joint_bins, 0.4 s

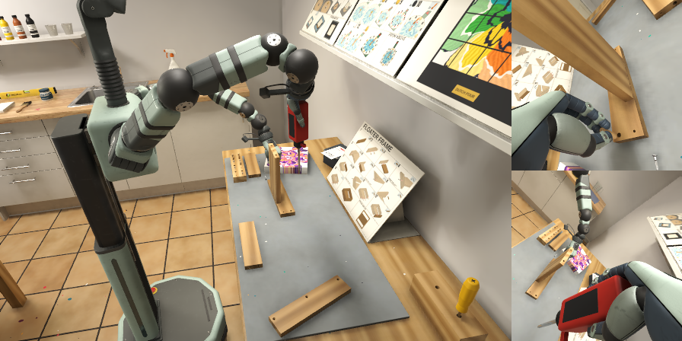R joints 148 35 26 54 57 -84 -128, 515 -351 474, 5 6 -100, 35 94 7, 31, tips -7 17 101, 20 56 104, 5 64 105, -13 61 101. L joints 98 16 47 67 14 -26 -88, 590 49 94, -1 0 -100, -34 94 1, 1, tips 13 -33 104, 19 -46 105, 5 -46 105, -8 -36 48. Torso joints 834. Base. Camera 185 -1081 816, 24 82 -53, 95 -32 -7

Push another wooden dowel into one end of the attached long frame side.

128 128 128 129 128 129 128 50 128 128 128 128 128 128 128 128 128 128 128 128 111 110 126 96 123 119 129 0 128 128 128 128 128 128 128 128 128 128 128 128 128 128 128 128
